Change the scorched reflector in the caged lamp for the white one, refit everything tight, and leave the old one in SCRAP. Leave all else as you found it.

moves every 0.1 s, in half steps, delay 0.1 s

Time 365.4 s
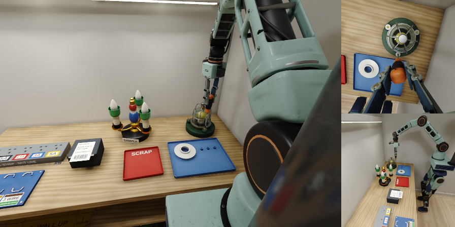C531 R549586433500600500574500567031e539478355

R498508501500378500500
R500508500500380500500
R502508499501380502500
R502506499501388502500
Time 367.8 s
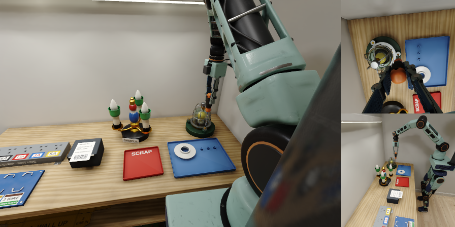C531 R550585433500600500524500403031e524481356

R500500500500618500500
R500500500500618500500
R499500498500616500500e467520504
R499502498500610500500
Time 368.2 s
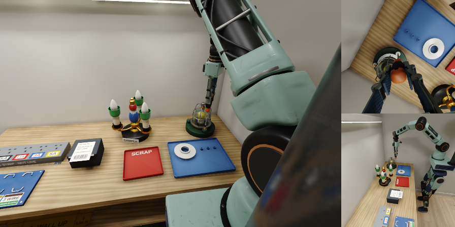C531 R550585433500600500440500420031e518484356

R498510501500568500500
R500518500500516500500
R502514499500456500500
R502510499500408500500
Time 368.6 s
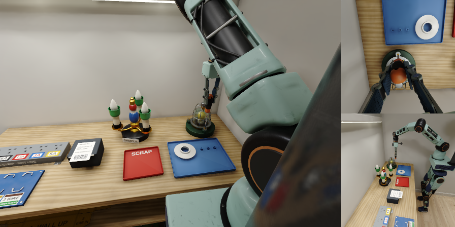C531 R549586433500600500409500460031e514488357

R501510502500386500500
R501510502500384500500
R501510502500382500500e528488498
R503510501500380500500e528488498
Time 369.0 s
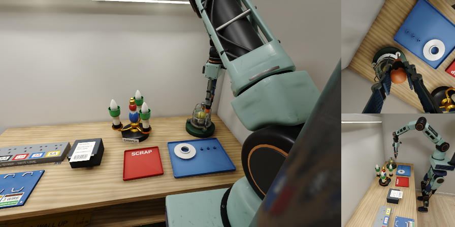C531 R549586433500600500461500408031e520484357

R501508502500380500500e530488498
R501508502500380500500
R501508502500382500500
R501508502500382500500
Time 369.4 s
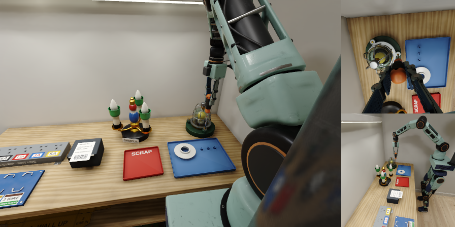C531 R550586433500600500547500412031e526481356

R501508502500382500500
R501508502500380500500
R501508502500382500500
R499508503500382500500
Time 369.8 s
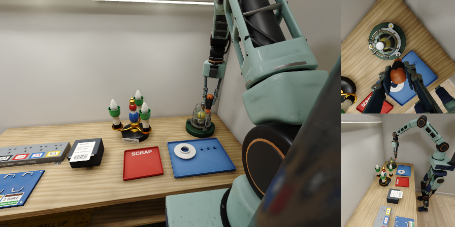C531 R549586433500600500598500479031e533479356

R498508501500382500500
R498508501502380499500
R500508500500382500500
R500508500500382500500e529498500
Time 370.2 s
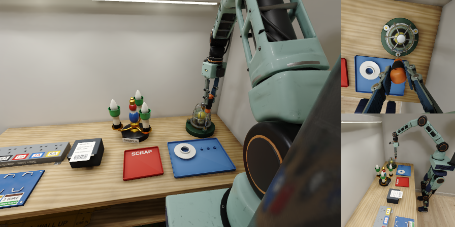C531 R549586433501600500579500562031e540477355

R500508500500382500500e526498499
R500508500500382500500e530500499
R500508500500382500500e532500499
R500508500500382500500
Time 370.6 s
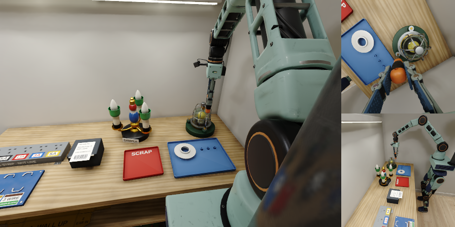C531 R549586433500600500503500600031e546477355

R499508498500380500500
R502508499500388500500
R502508499500430500500
hold
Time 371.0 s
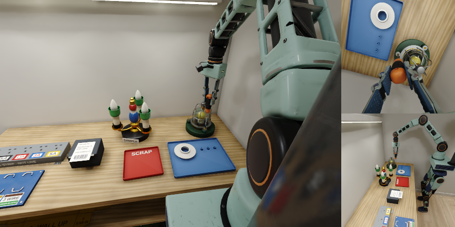C531 R549586433500600500422500563031e554477354

hold
hold
R500496500
R502482499500500500500
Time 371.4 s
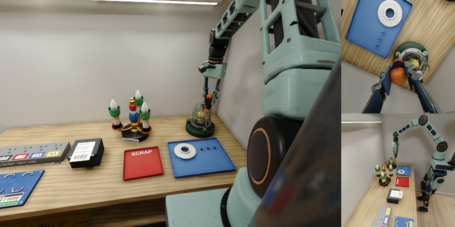C531 R549586433500600500420500560031e554477354

R501466493500510500500
R500458487500522500500
R495470489500540500500
R487486495500556500500
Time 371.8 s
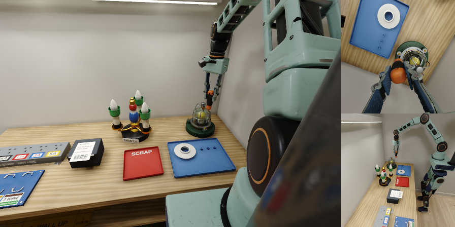C531 R549579431500600501427500569031e553474351

R480496500500570500500
R477498504500578500500
R477500504500582500500
R477502504500584500500
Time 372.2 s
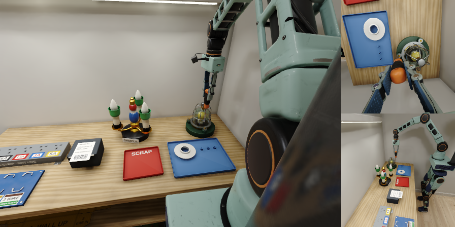C531 R544579431501600500482500598031e546473351

R477500504502584499500
R478498505503582501500
R478498505501582502500
R480500509500584500500
